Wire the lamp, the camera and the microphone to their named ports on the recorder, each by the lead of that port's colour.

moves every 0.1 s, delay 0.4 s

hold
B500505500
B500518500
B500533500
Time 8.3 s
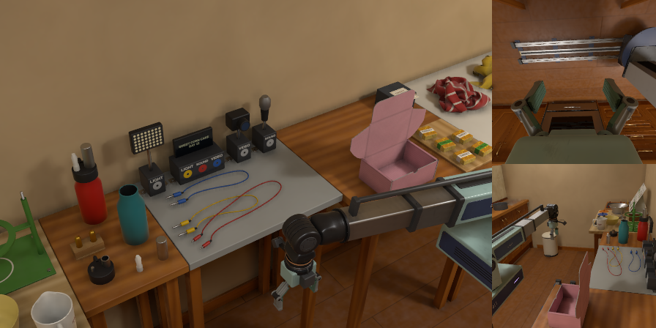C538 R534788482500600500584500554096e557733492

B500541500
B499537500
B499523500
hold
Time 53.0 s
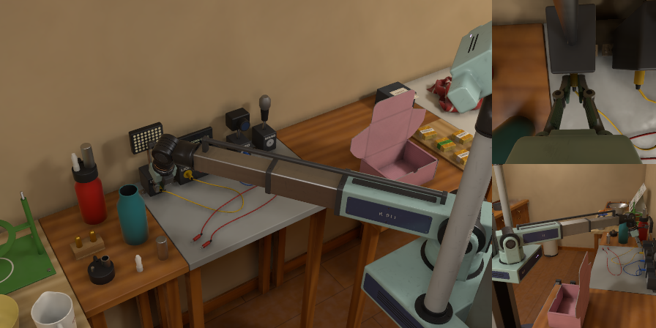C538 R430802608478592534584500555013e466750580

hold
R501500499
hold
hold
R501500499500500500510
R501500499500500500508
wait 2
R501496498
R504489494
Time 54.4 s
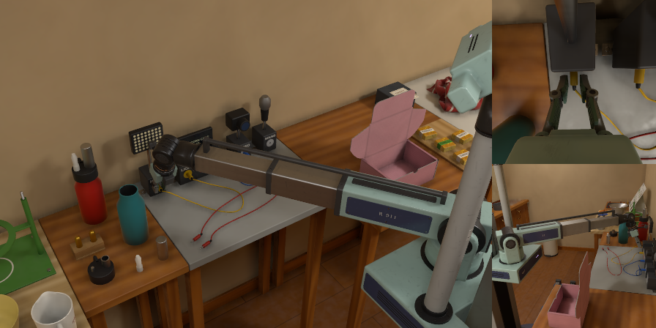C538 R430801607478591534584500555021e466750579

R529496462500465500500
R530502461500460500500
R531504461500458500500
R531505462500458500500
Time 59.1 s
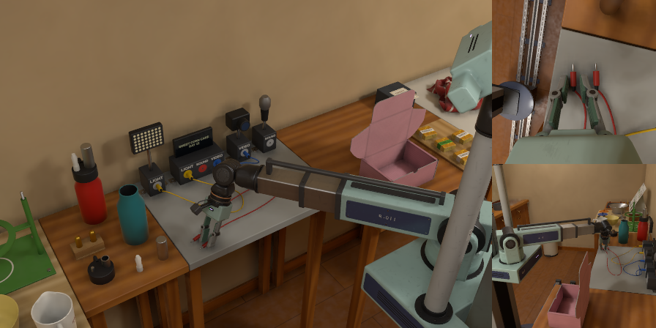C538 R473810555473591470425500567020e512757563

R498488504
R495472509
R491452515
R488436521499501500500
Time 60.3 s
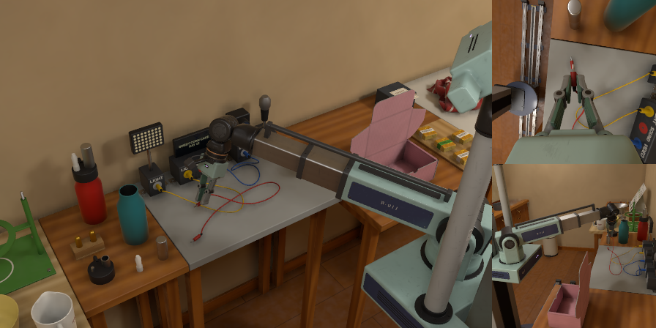C538 R470777570470591473433500574010e509731574

R560506565500542500500
R560508564501542500500
R561509564501542499500
R561509564501542499500
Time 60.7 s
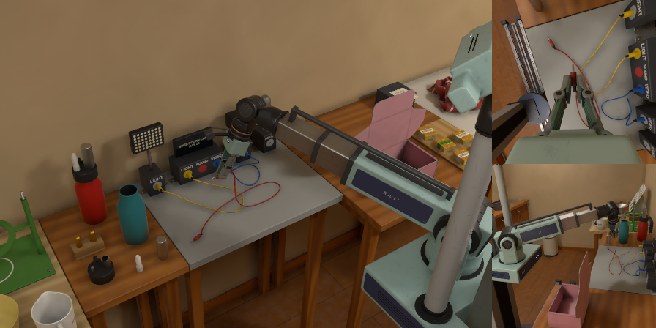C538 R486771591461591487469501595010e526724584

R561509564501543499500
R560510564501542500500
R559511564500541500500
R553515564500539500500
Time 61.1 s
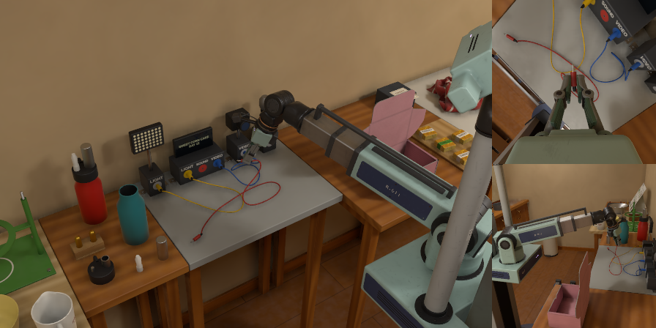C538 R503773610459591503510501600010e545726592

R545521564500536499500
R531529561501530499500
R516537556501522499500
R501543550501514499500
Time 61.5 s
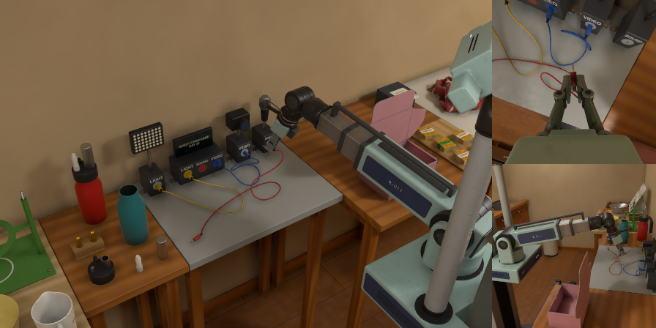C538 R524777633467591523558501581010e558729601

R489546543
R484543536
R485535527
R489524518
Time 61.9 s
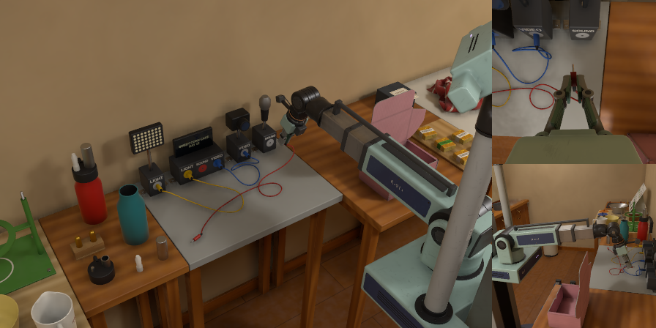C538 R534786653476591533581500559010e563735613

R494513509
hold
hold
hold
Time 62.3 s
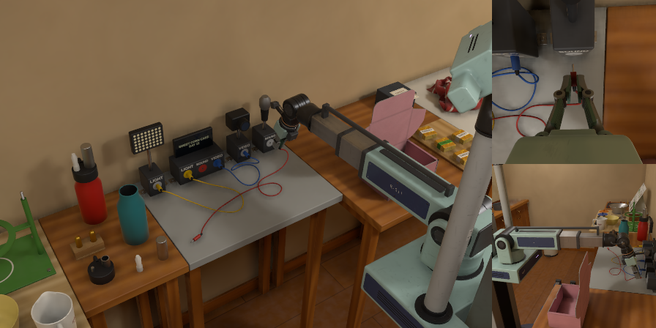C538 R530798663478592534583499555010e557747624

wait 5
R500500502
R500500504
R499500506
R497500507
R494500509500501501500
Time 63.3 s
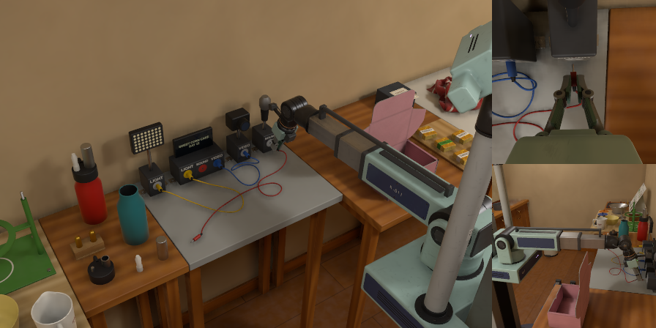C538 R528802666478591534583499555010e556749626

R493500510
R492500511501500501500
R492500513
R492500513
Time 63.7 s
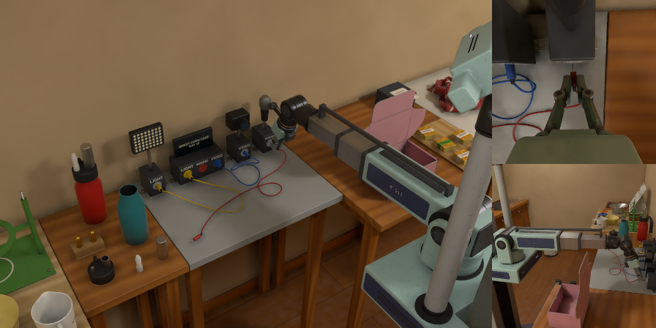C538 R528802667478591534583499555010e555749628

R491501513
R492501512
hold
hold
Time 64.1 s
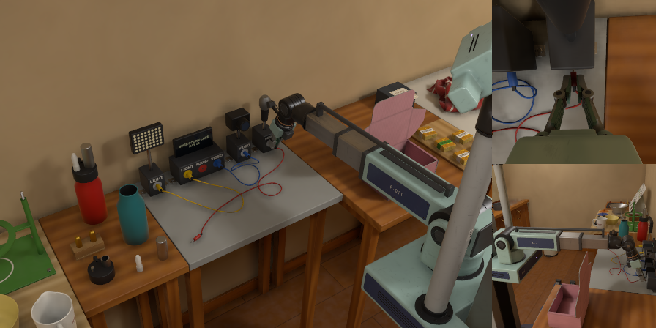C538 R526802669478592533584500555010e554750630

R497500505502500501500
R500500501
R500500500
hold
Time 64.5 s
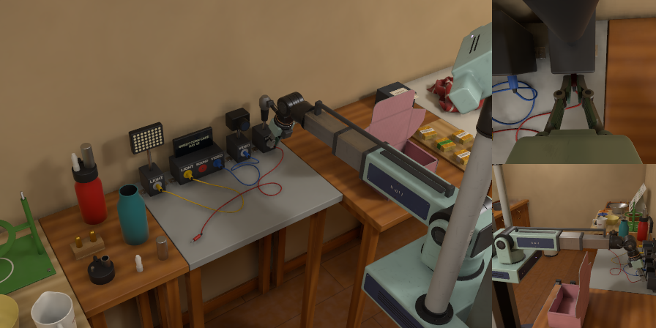C538 R525802670479592533583500555010e552749632

hold
R500500500500500500510
hold
hold
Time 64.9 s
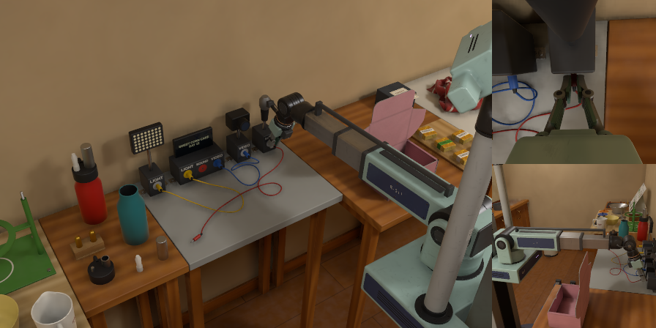C538 R525802670478592534584500555010e553749631

hold
R502496497
R505489493
R505481484500498500500
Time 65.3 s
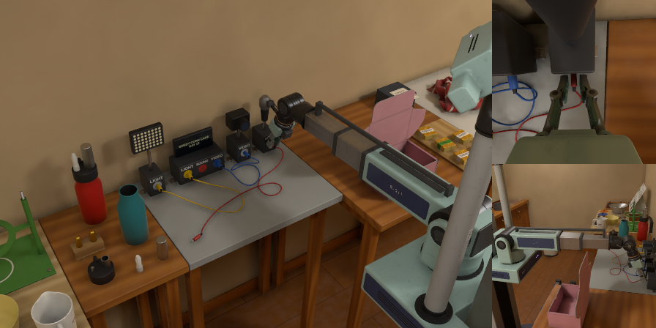C538 R525802670478592534584500555020e553749631

R503474473500494500500
R492476459500487500500
R478485446500477500500
R465495435500469500500
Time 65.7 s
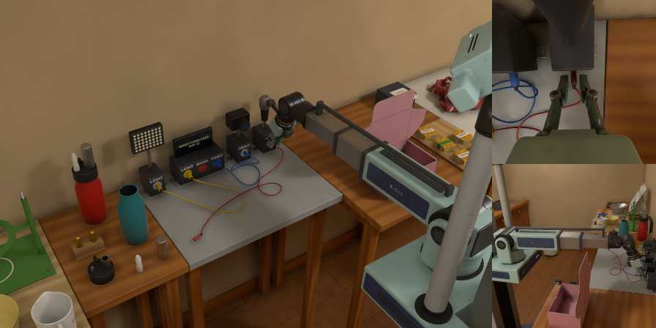C538 R526800669478592534584500555020e554748630

R456502429500464500500
R453504426500461501500
R452505425500460501500
R452505424500460501500
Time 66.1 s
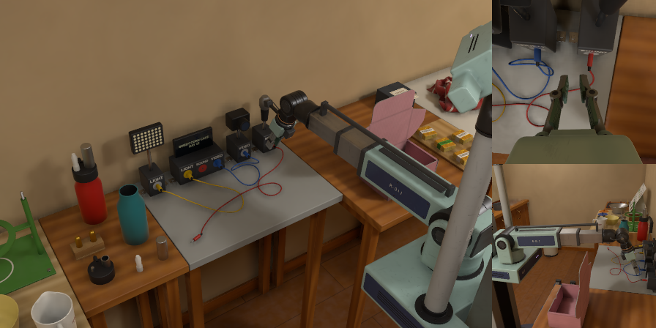C538 R523793656473592529573500568020e555742621

R451505424500460500500
R451506424500460500500
R451506424499460500500
R452506424499460500500
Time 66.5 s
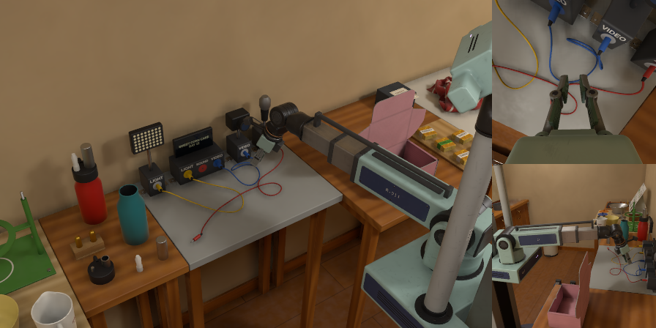C538 R508794632463591516538500592020e548743607

R452506424499460500500
R452506424499460501500
R453506424499460501500
R455505427499462501500
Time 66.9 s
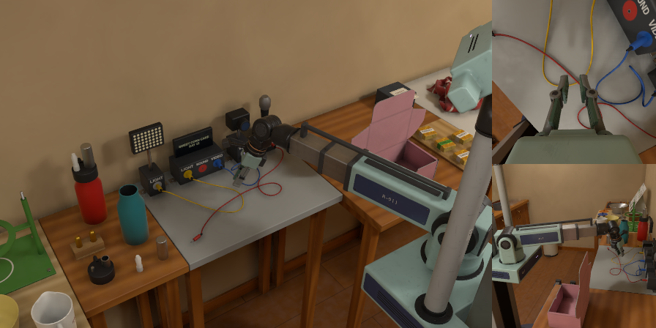C538 R493796607460592498494499600020e537745594

R458504433500464500500
R465504444500470500500
R474503459499478500500
R484502474499486500500
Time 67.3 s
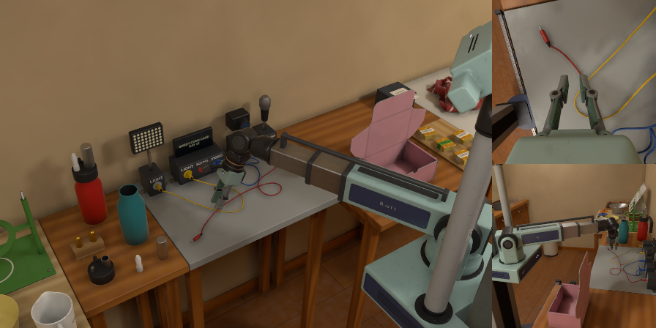C538 R477798582464591480451500587020e522746582

R492500487
hold
hold
hold
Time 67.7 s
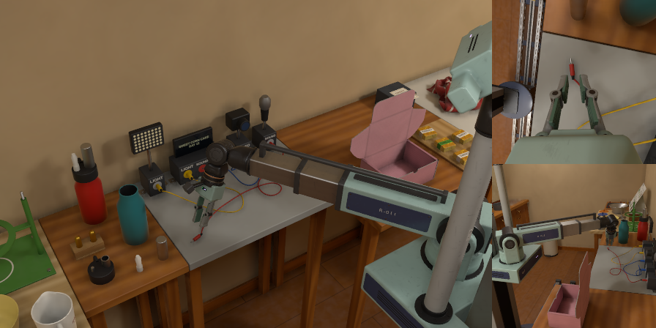C538 R467799564472591470426500567020e506747572

hold
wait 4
R500506500
R500513500500499500500
R500521500
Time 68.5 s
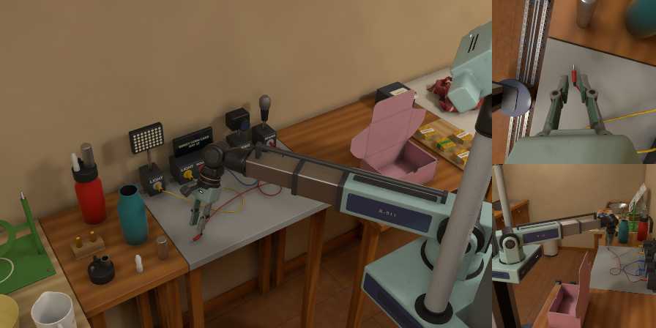C538 R465799562474591469423500564020e503747570

R500527500501499500500
R500526500
R500521500
R500513500
hold
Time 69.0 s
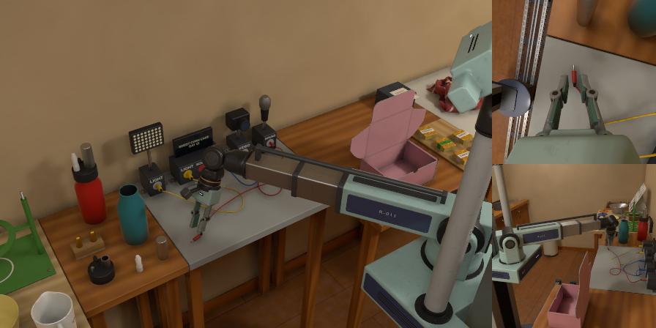C538 R465802562474591468423500564020e503750570

hold
hold
hold
R500500500500500500480
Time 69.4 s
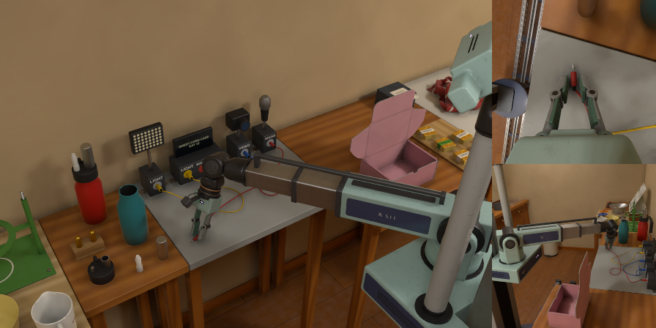C538 R465810562474591469423500563020e503756570

hold
hold
hold
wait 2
R499496501
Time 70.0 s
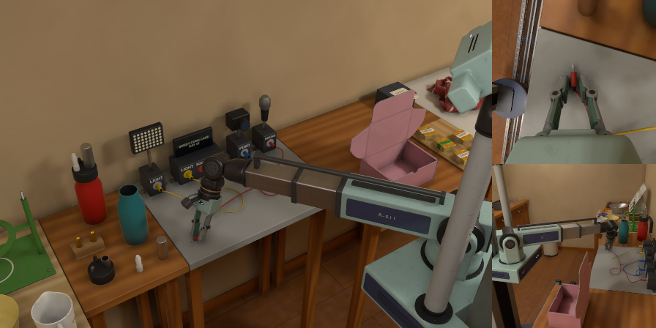C538 R465810562474592469423500563017e503757570

R498488504
R495474508
R492458514500501500500
R491449521500506500500
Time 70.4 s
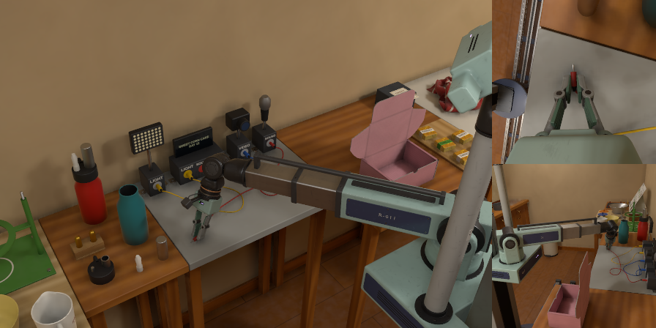C538 R465810562474592469423500563010e503757570

R494448530500515500500
R498457536499525500500
R503471540499534500500
R506483540500539501500
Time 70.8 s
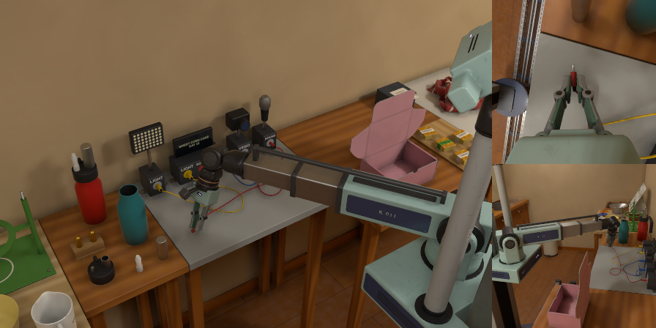C538 R463801565474592469423499564010e502751572

R509493539500541501500
R511498539500542501500
R511501539500543500500
R511502538500543500500
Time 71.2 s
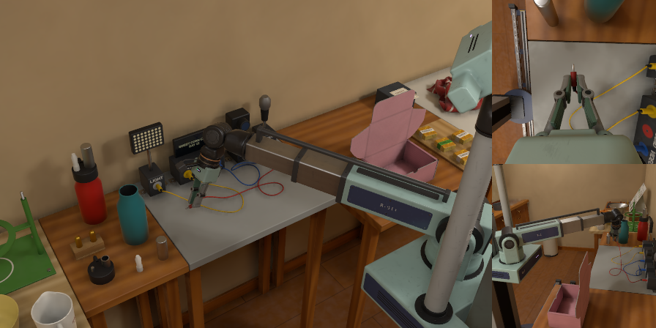C538 R463789575468591475440500580010e503738578

R511503538500543500500
R512503538501542500500
R513503538500542500500
R513502538500542500500
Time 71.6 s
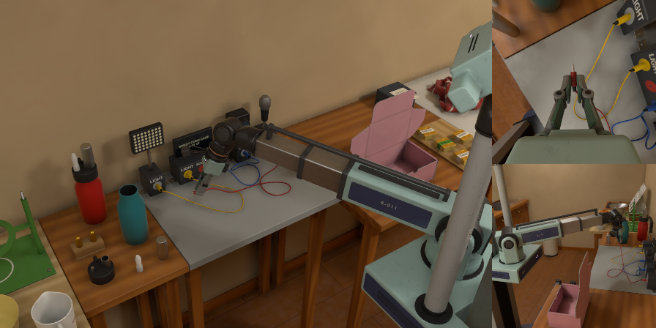C538 R466787589460591495488500599010e511737580

R512502538500543500500
R510506539501542500500
R507512542501541500500
R502520542500534500500
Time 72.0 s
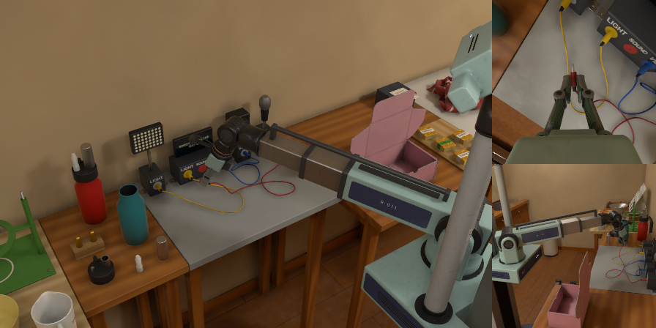C538 R470788601462591514535500594010e513738581

R496527539500524500500
R491530533500514500500
R490527525
R492521516
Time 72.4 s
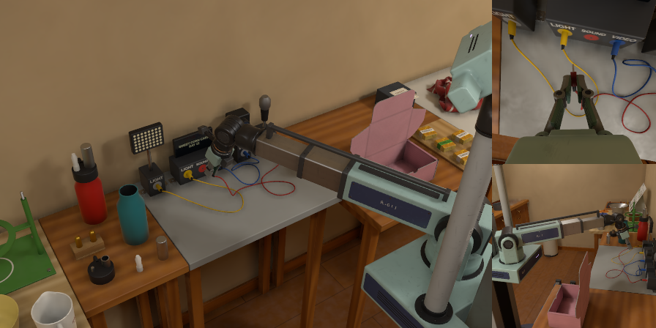C538 R473791615472591530573500568010e511740585

hold
R498505503
hold
hold
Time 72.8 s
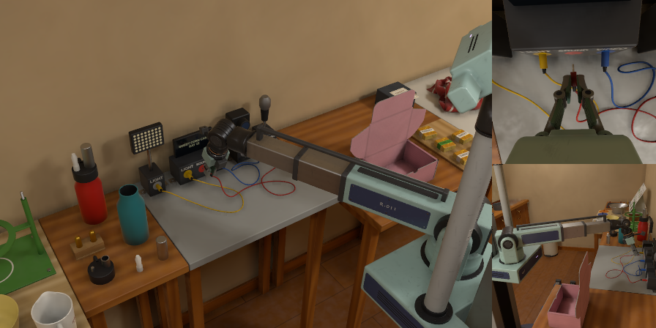C538 R470800625478591534583500555010e505747592

hold
hold
hold
hold
hold
